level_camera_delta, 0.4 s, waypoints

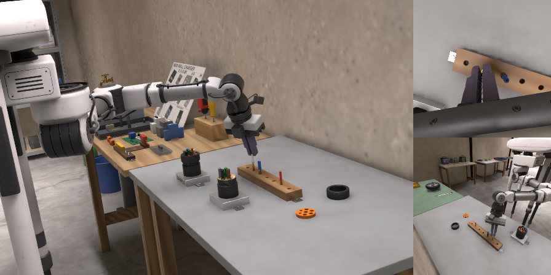R 88 462 1551, 20 94 27, 81 0 -59, 4. Base. Camera 1408, -3 25 97, 99 11 0

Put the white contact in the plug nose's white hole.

R490435473499501500496 B499501500
